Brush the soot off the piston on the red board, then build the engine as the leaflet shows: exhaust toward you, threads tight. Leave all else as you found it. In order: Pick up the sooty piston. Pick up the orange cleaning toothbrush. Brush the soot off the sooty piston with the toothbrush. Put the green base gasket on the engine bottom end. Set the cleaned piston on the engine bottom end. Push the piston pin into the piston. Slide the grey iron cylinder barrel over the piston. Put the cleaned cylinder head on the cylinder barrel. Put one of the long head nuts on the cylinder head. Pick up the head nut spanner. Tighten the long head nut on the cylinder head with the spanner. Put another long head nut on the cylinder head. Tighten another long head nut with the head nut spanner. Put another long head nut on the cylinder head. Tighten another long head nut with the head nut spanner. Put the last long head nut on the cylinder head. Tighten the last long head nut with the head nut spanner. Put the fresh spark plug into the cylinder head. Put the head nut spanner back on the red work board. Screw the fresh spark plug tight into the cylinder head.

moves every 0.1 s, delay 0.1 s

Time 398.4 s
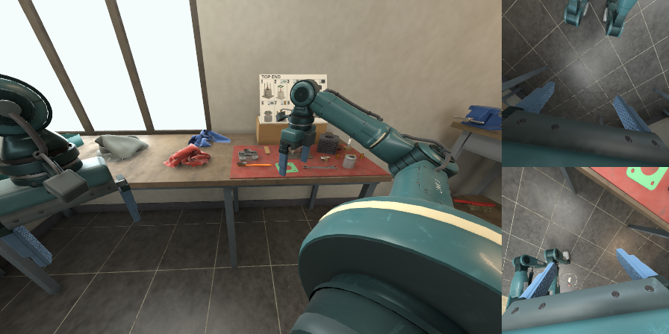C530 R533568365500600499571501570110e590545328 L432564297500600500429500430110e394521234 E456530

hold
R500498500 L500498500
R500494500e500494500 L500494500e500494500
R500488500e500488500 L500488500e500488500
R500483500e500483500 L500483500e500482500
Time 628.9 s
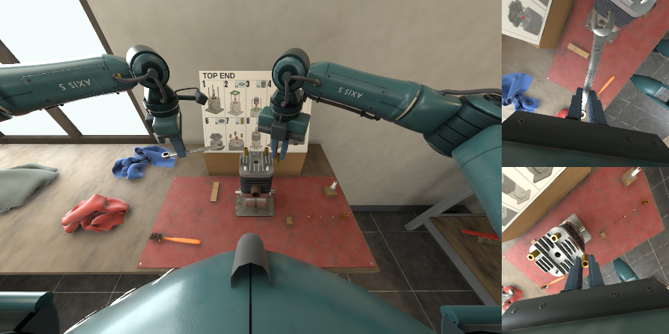C546 R516580336501600499592499462012e586537307 L449580336499600502533502406012e392525292 E500546

R487498499 L482500456499466499500
L484501461499469500500
L487501468499474500500
L490500475499479500500
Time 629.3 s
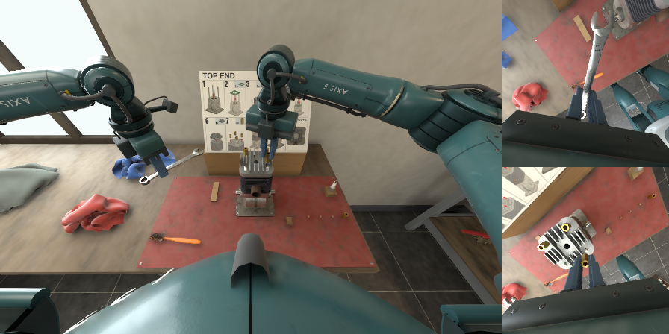C546 R511579336501600500592499461012e580536309 L442580319499600501573502432012e380525280 E500546

L493500483500485500500
L495500489500490500500
L497500494
hold
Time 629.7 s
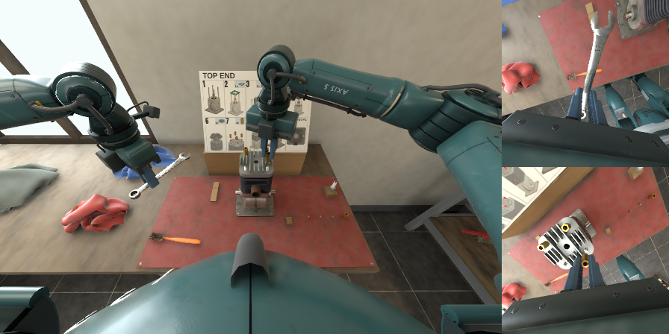C546 R511579336500600500592499461012e580536309 L439580312498600501585502448012e376526273 E500546

hold
hold
hold
hold
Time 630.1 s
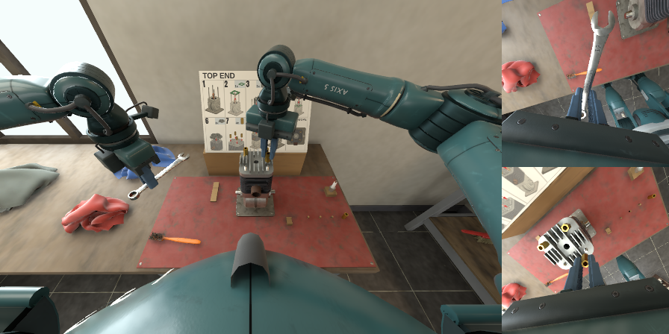C546 R511579336500600500592499461012e580536309 L439580312498600501585502448012e376527273 E500546

hold
R500501500
R501503500
R501505500
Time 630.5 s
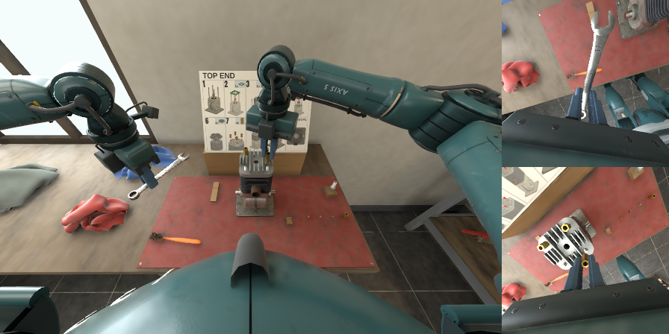C546 R511579336500600500592499461012e580536309 L439580312498600501585502448012e376527273 E500546

R501505500
R501505500
R501505500
R501506500
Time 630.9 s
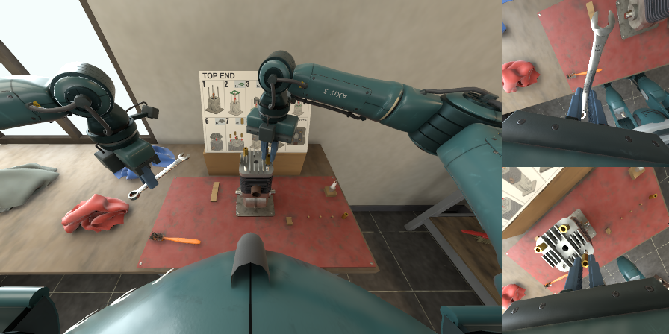C546 R511581336500600499592499461012e581537309 L439580312498600501585502448012e376527273 E500546

R501506500
R500505500
R500505500
R500505500
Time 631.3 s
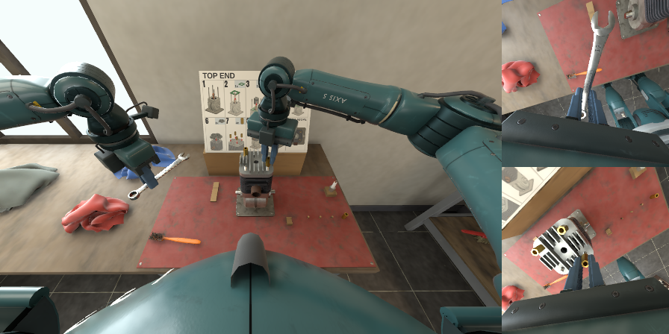C546 R511584336500600500592499461012e581538309 L439580312498600501585502448012e376527273 E500546

R500505500
R500505500
R500506500
R500506500
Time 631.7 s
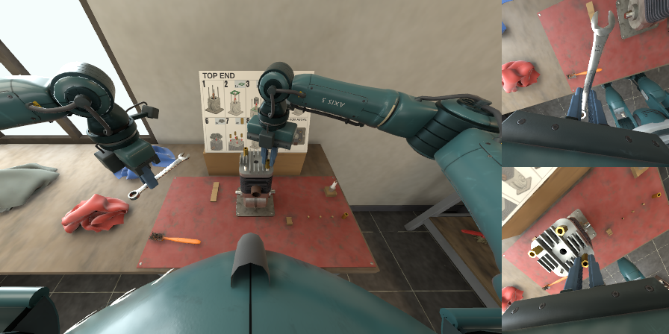C546 R511586336500600500592499461012e581539309 L439580312498600501585502448012e376527273 E500546

R500505500
R500504500
hold
R500500500
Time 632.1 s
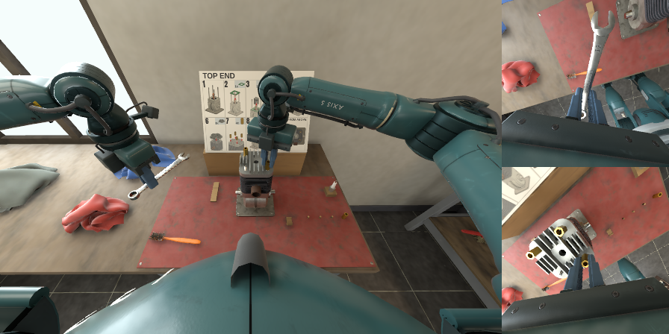C546 R511587336501600500592499461012e581540309 L439580312498600501585502448012e376527273 E500546

hold
hold
hold
hold
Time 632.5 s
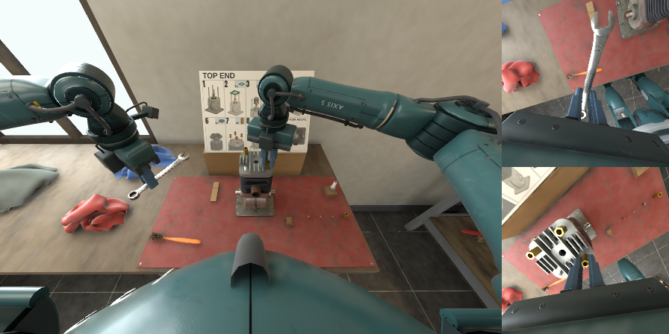C546 R511587336501600500592499461012e581540309 L439580312498600500585502448012e376527273 E500546

hold
R500500500500517500500
R500500500500535500500
R500500500500548501500
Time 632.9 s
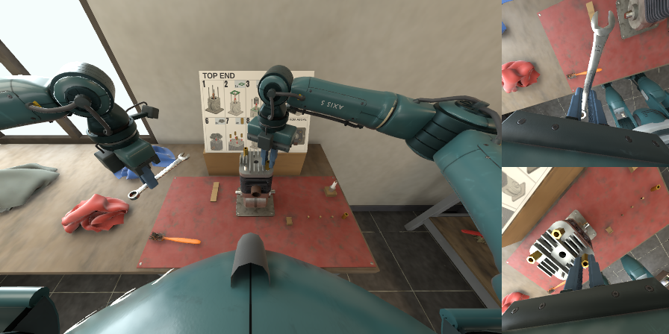C546 R511587336501600499585499447012e581540309 L439580312498600501585502448012e376527273 E500546

R500500499500554501500
R500500500500558501500
R499500500500559501500
R499500500500559501500
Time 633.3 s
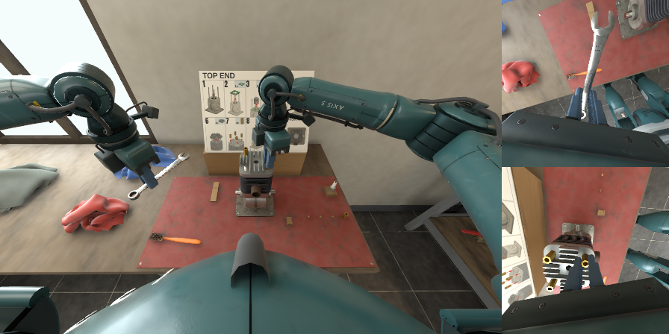C546 R511587336500600499522499402012e581541309 L439580312498600501585502448012e376527273 E500546

R499500500500560501500
R499500500500559501500
R499500500500559501500
R499500500500559501500
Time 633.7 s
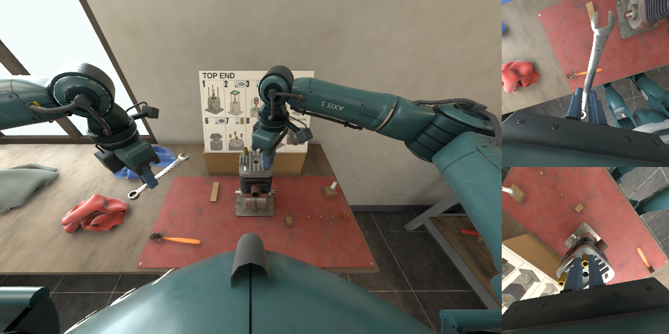C546 R511587336500600500440500420012e581541309 L439580312498600501585502448012e376527273 E500546

R499500500500560501500
R499500500500560501500
R499500501500560501500
R499500501500559501500
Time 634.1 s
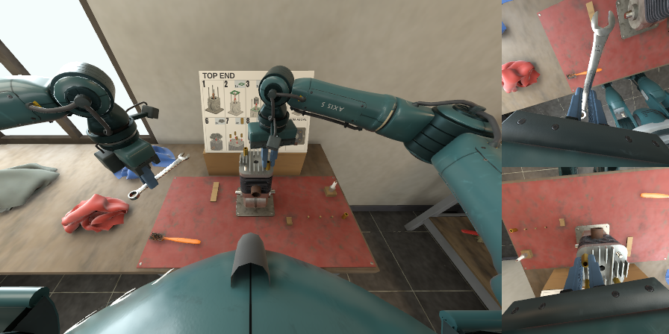C546 R511587336500600500400500494012e581542309 L439580312498600501585502448012e376527273 E500546

R499500501500559501500
R499500501500559501500e500499500
R500500501500559501500
R500500501500560501500
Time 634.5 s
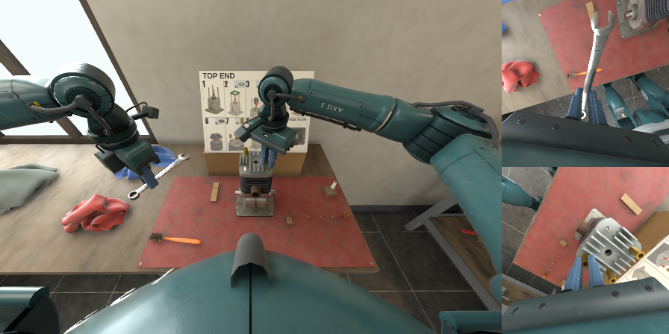C546 R511587336500600500430500572012e581542309 L439580312498600501585502448012e376527273 E500546

R500500501500558501500
R500500501500546501500
R500500501500534500500
R500500500500527500500e497514500
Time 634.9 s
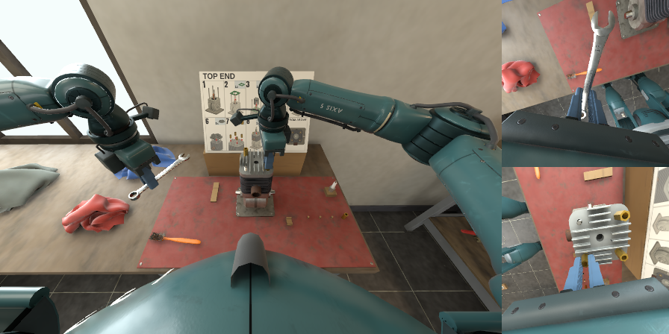C546 R511588336500600500496500600012e581543309 L439580312498600501585502448012e376527273 E500546

R500500500500517500500e495520500
R500500500500507500500
hold
hold
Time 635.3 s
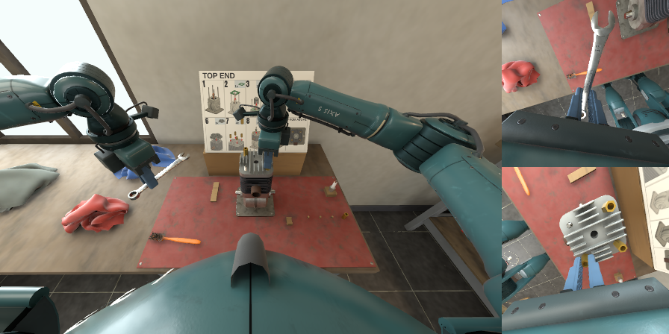C546 R511587336500600500517500598012e580548309 L439580312498600501585502448012e376527273 E500546

R500500500500500500510
hold
hold
hold
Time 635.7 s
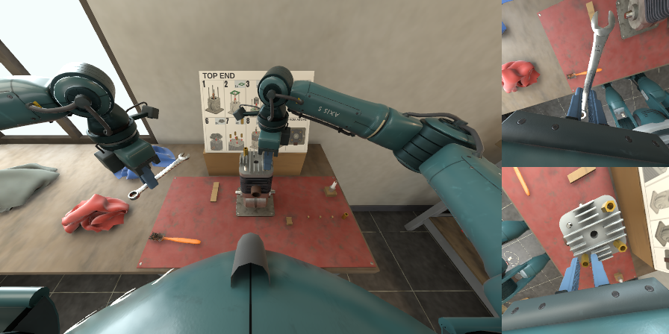C546 R511587336500600500518500598022e580548309 L439580312498600501585502448012e376527273 E500546

R500500500500498500500
R500500500500485500500
R500500500500469500500
R501500500500455500500
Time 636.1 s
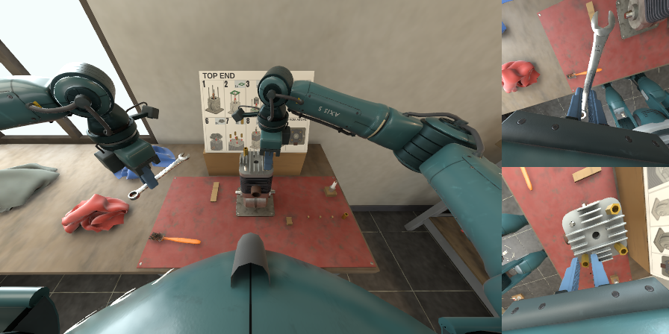C546 R511587336500600500503500600022e580547309 L439580312498600501585502448012e376527273 E500546

R500500500501446500500
R500501500501443500500
R500501500500442500500
R500500500500442499500
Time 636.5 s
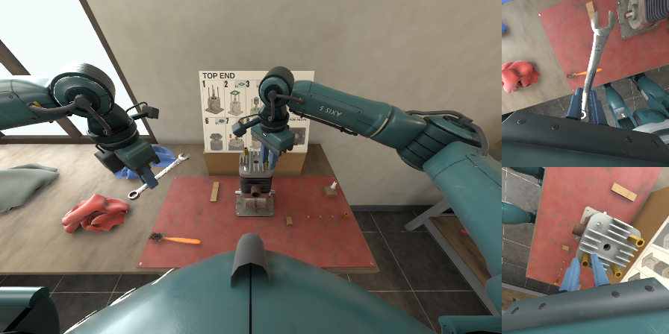C546 R511587336500600501432499574022e581546309 L439580312498600501585502448012e376527273 E500546

R500499500500442499500
R500500500500442500500
R500500500500442500500
R500500500501442500500
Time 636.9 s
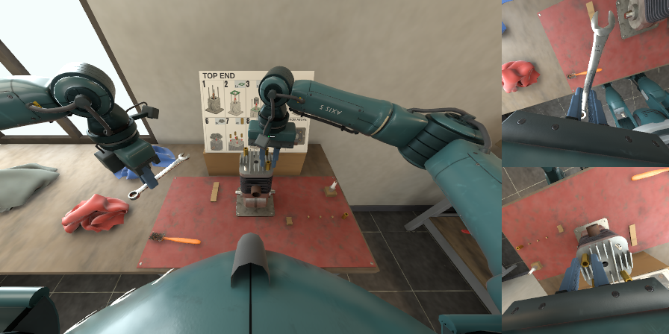C546 R511587336500600500400500498022e581545309 L439580312498600501585502448012e376527273 E500546

R500500500500442500500
R500500500500442500500
R500500500500442500500
R500500500500442500500
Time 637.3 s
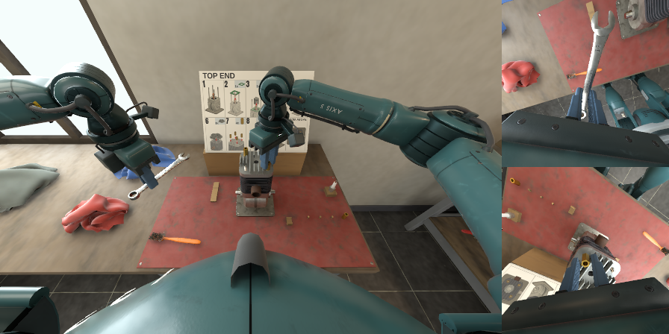C546 R511587336499600500435499424022e581544309 L439580312498600501585502448012e376527273 E500546

R500500500500442500500
R500500500500442500500
R500500499500442500500
R500500500501442500500
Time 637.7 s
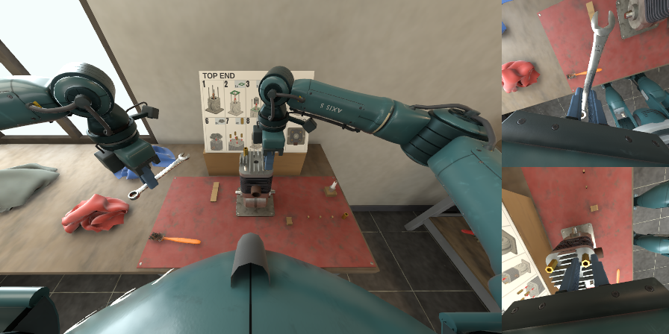C546 R511587336500600499513499401022e581543309 L439580312498600501585502448012e376527273 E500546

R500500500501442500500
R500500500500442499500
R500500500500442499500
R500500500500442500500
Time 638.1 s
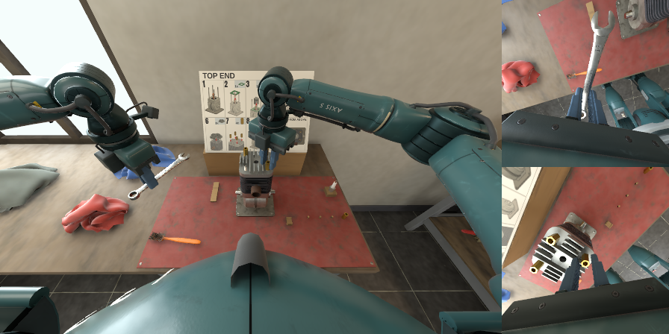C546 R511587336501600499583499444022e581543309 L439580312498600501585502448012e376527273 E500546

R500500500500442500500
R500500500500448500500
R500500500500456500500
R500500500500474500500
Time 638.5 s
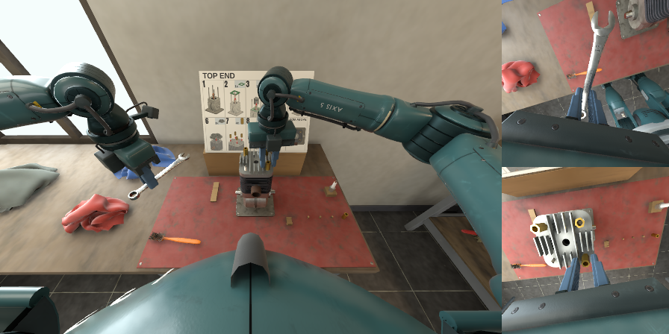C546 R511587336500600500598500519022e581542309 L439580312498600501585502448012e376527273 E500546

R500500500500490500478
hold
hold
hold
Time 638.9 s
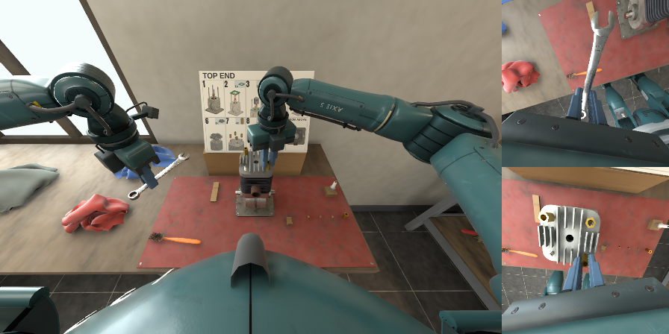C546 R511587336500600500594500535013e581542309 L439580312498600501585502448012e376527273 E500546

R500500500500502500500
R500500500500515500500
R500500500500531500500
R500500500500544500500
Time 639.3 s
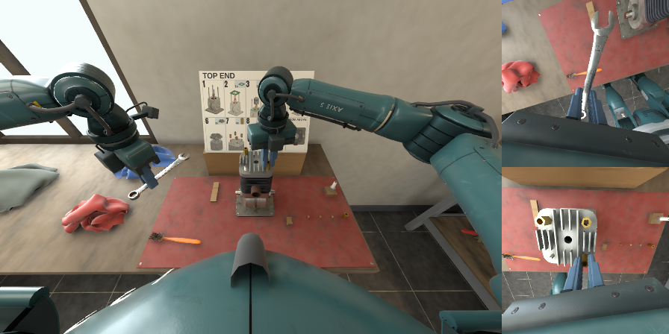C546 R511587336500600500598500520012e581542309 L439580312498600501585502448012e376527273 E500546

R500500500500552500500
R500500500500556500500
R500500500500557500500
R500500500500558501500
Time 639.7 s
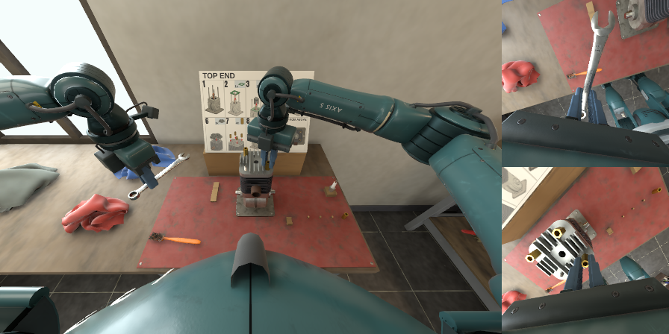C546 R511587336501600500585499447012e581542309 L439580312498600501585502448012e376527273 E500546

R500500500500558501500
R500500500500557501500
R500500500500557501500
R500500500500557501500
